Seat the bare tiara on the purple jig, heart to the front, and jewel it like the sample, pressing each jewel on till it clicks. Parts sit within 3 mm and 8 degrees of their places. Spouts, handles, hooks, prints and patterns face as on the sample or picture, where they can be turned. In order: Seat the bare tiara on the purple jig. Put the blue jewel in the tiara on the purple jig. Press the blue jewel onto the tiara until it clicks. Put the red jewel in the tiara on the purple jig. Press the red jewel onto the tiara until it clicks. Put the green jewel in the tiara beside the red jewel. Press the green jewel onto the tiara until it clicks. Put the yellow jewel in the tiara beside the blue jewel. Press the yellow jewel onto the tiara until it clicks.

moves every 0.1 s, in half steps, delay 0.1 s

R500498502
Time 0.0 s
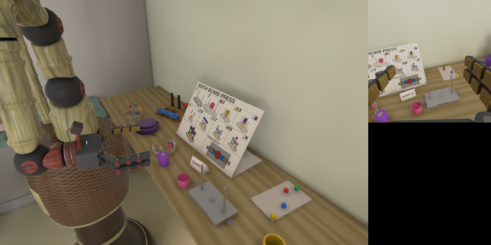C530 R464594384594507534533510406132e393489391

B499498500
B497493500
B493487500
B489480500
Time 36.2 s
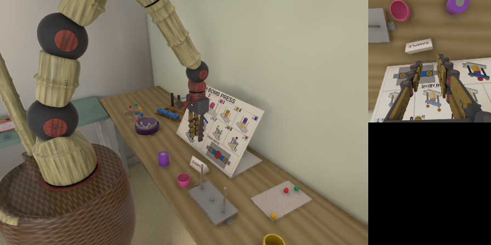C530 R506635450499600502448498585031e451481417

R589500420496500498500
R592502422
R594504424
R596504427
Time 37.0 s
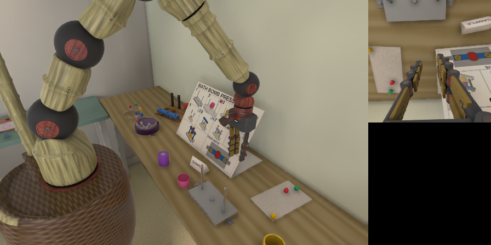C530 R544637420499600501448499585031e472492404

R609518458
R609518462
R607522465
R604530467
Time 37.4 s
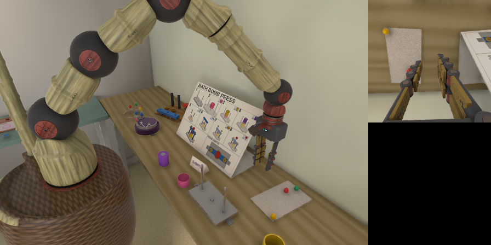C530 R569642410498600501447498585031e489508399

R590546472
R568560478
R539558489
R516544495
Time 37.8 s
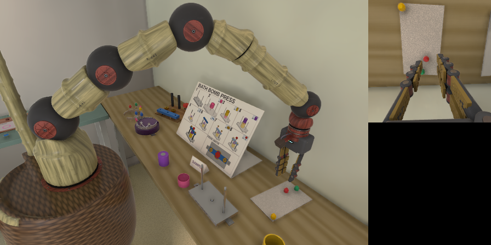C530 R586652405498600501447498585031e499524397

R500522502
R496506502
hold
hold
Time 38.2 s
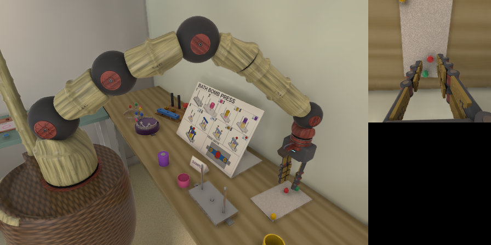C530 R586657404499600501447499585031e500526397

hold
hold
hold
R494494501
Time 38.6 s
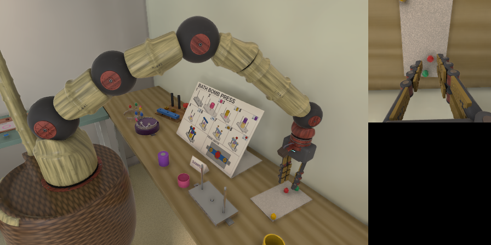C530 R587657404499600501447499585031e500527397

R494494503
hold
hold
hold
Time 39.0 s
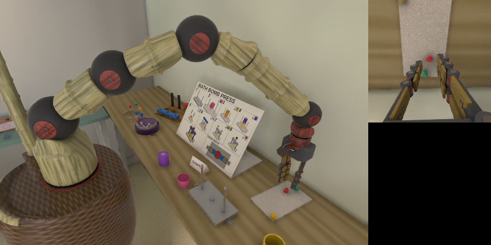C530 R586657405499600501447499585031e500526397

hold
R498516500
R498536504
R498544504
R500532502500500498469
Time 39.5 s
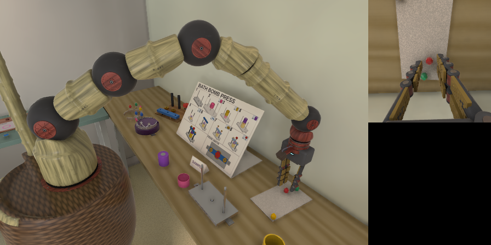C530 R586662405499600501447499585031e501529397

R496520500
R496508498
R496500500
hold
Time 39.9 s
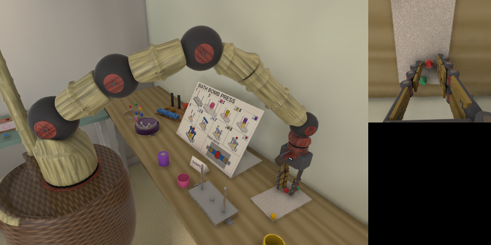C530 R587666405500600500447500585031e502532397

hold
hold
hold
hold
